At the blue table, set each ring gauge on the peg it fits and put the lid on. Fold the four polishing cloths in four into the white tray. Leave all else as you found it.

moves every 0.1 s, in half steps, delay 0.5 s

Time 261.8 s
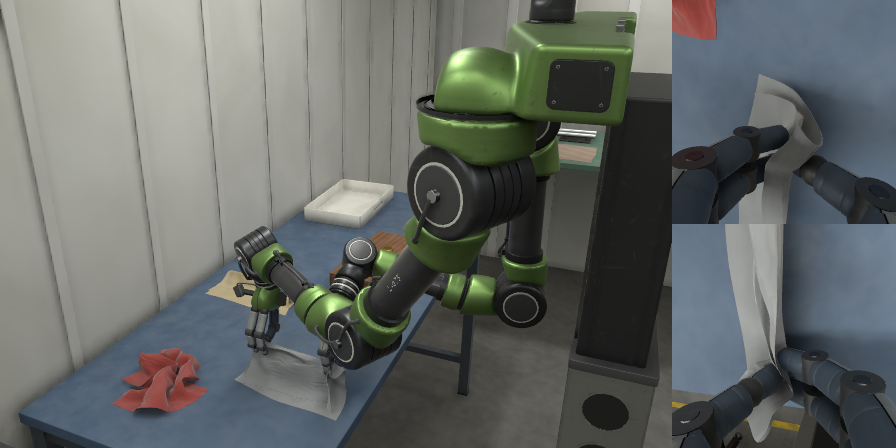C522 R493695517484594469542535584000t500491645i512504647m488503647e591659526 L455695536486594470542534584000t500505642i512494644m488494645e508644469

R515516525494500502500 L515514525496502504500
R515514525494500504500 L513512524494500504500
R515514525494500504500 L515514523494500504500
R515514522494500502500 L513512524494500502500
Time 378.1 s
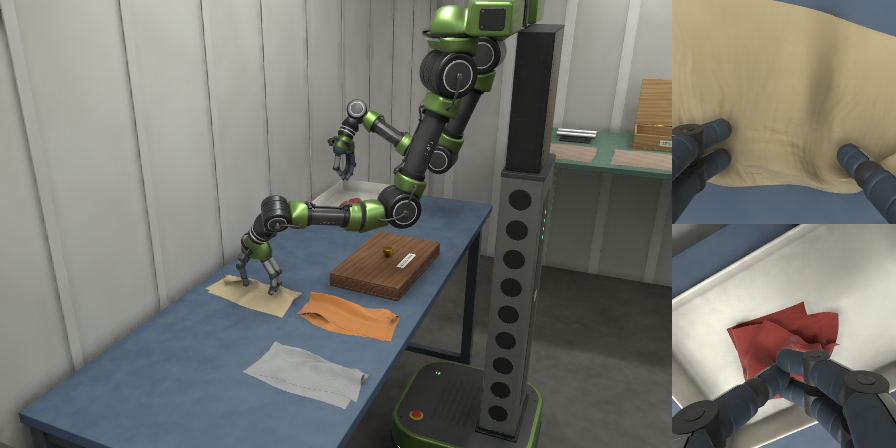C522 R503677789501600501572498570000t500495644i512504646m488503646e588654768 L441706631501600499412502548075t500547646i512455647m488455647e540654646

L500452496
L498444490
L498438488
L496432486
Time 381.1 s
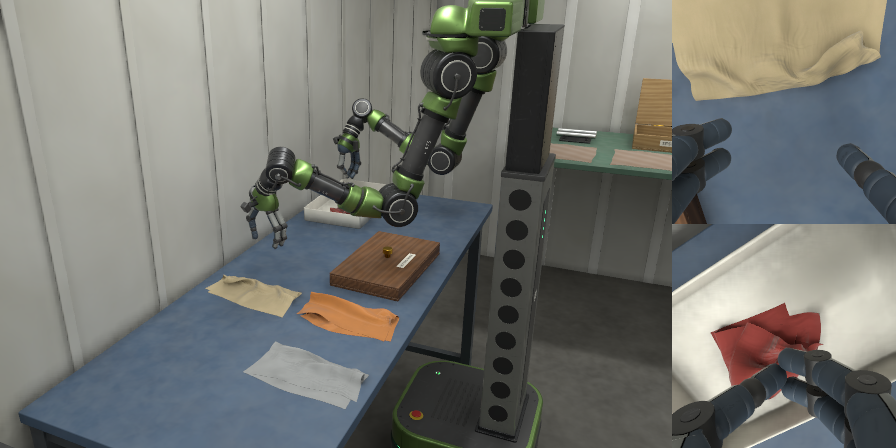C522 R508677794501600501575499566000t500491644i512506646m488506646e591655768 L448676648500600499426501567075t500547646i512455647m488455647e539654650

R531498525500508500500t500499500i500502500m500502500 L546492618502540500500
R529496525502508500500i500502500m500502500 L546492618502540498500
R529496525502508500500t500498500i500503500m500503500 L544492617502540498500t500499500i500501500m500501500
R529498525500508500500i500502500m500502500 L542494615502538500500i500501500
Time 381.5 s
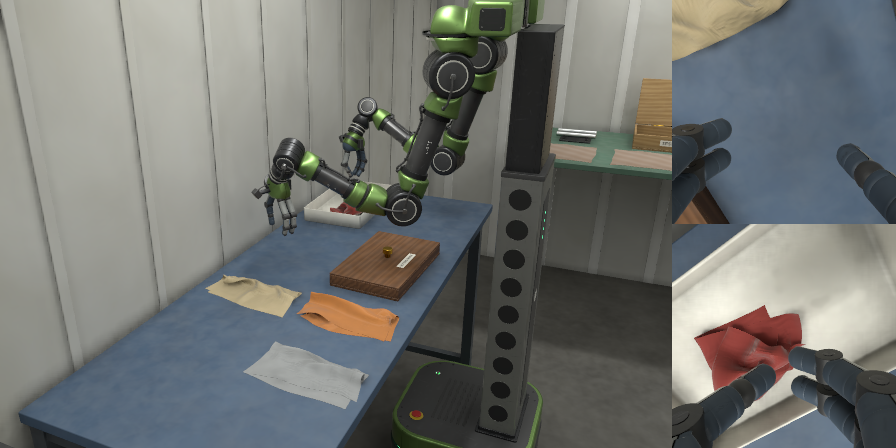C522 R513677798501600501578499563011t500485645i512513647m488513647e594656769 L455675668500600499444501583075t500547646i512455647m488455647e543656655

R529498525500508500500t500498500i500502500m500502500 L540498613502536500500
R529498525500506500500 L540502611502534500500t500496500i500503500m500503500
R531496525500506500500t500498500i500502500m500502500 L540506609500532500500t500499500i500501500m500501500
R531496523500506500500i500502500 L538506607502532500500t500496500i500503500m500503500
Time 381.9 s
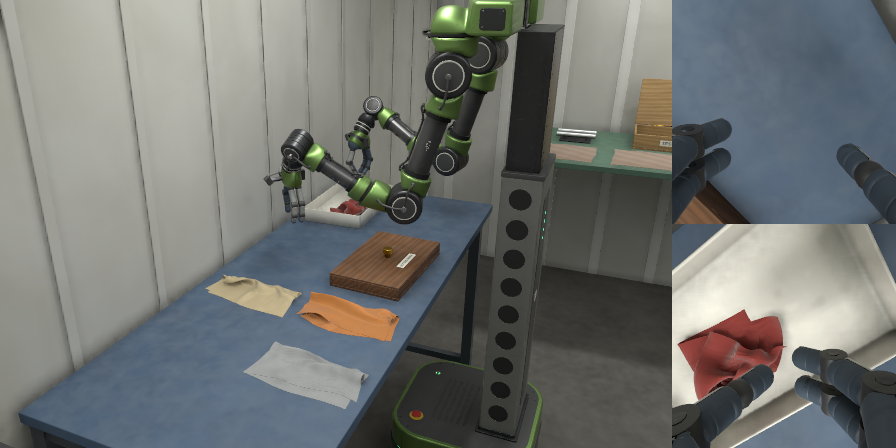C522 R518677802501600501580499560014t500484645i512515647m488515647e596657769 L463673689500600498466502594075t500547646i512455647m488455647e545656659

R531496523500508500500t500497500i500503500m500503500 L538506607502532500500t500499500i500501500m500501500
R529498523500508500500t500498500i500502500m500502500 L536506607502532500500
R529498525500508498500t500498500i500502500m500502500 L538508607502532500500t500499500
R529498525500508498500 L536506607502532500500i500501500m500501500
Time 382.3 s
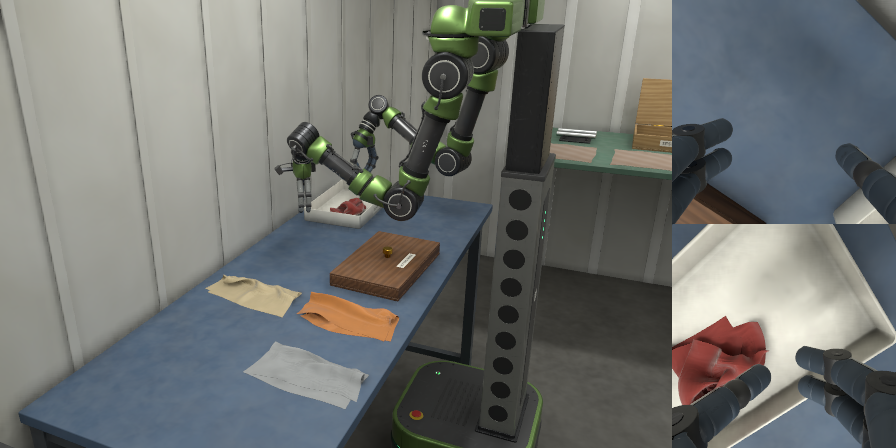C522 R523676807501600501583499556018t500482645i512517647m488517647e599657769 L470673709500600498487502599072t500545646i512456647m488456647e545656665

R529496525502506500500t500498500i500502500m500502500 L538506607502532500500i500501500
R529496523502506500500 L536506607500532500500t500496500i500503500m500503500
R529496523500506500500t500498500i500503500m500503500 L538506607500532500500t500498500i500502500
R529496523500508500500t500498500i500502500m500502500 L536506605502532500500t500495500i500504500m500504500
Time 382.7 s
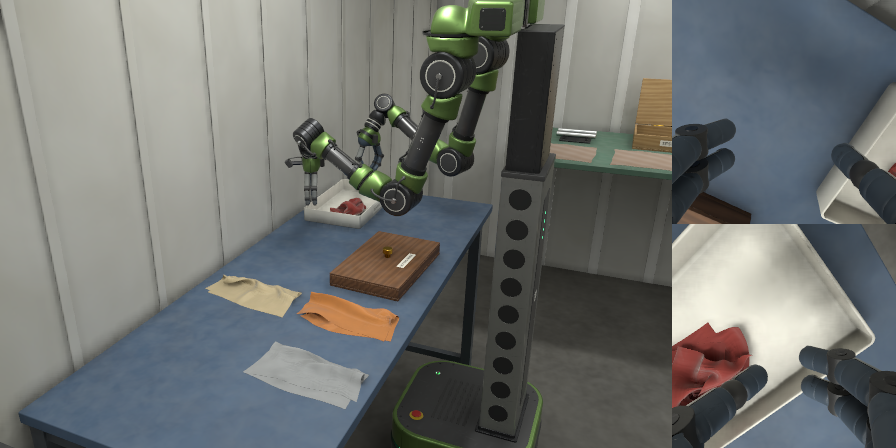C522 R528676811501600500585499552023t500479645i512520647m488520647e601657769 L477674728500600498507502600068t500543646i512458647m488457647e543654671

R529498523500508500500t500498500i500502500m500503500 L536506605502532500500t500499500i500502500m500502500
R529498523500508500500t500498500 L536506605502532500500i500501500
R529496523500508500500t500498500i500502500m500502500 L538506607502532500500i500501500m500501500
R529496523 L538506605502532500500
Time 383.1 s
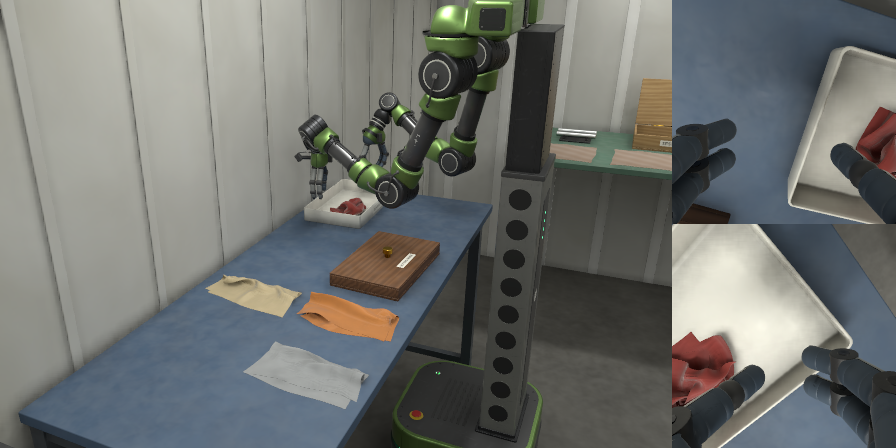C522 R532676816501600501587499549027t500477645i512521647m488521647e602658769 L483676747500600498526502597066t500542646i512459647m488458647e541652679

R527496521502506500500 L535506599502530500500
R520498513 L524502569502520500500
L513500534
hold
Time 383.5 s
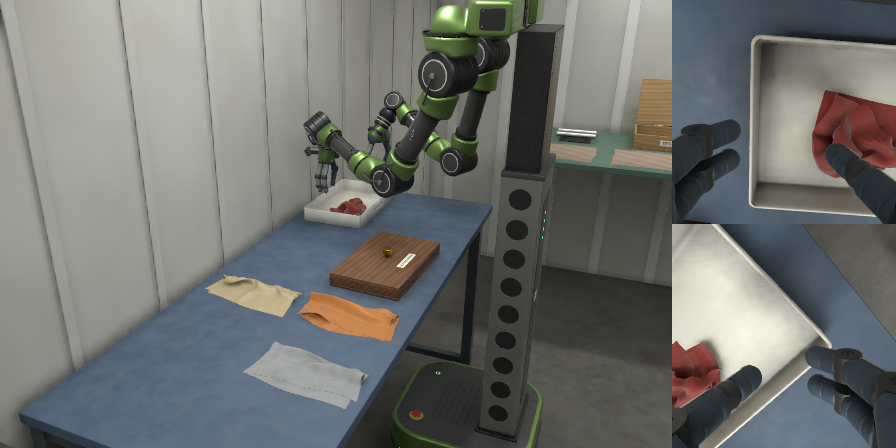C522 R537676820501600500589499545032t500475645i512524647m488524647e604658770 L489677765499600498544502590060t500539646i512461647m488461647e538647690

hold
L500498494500500500500
R500498498
hold
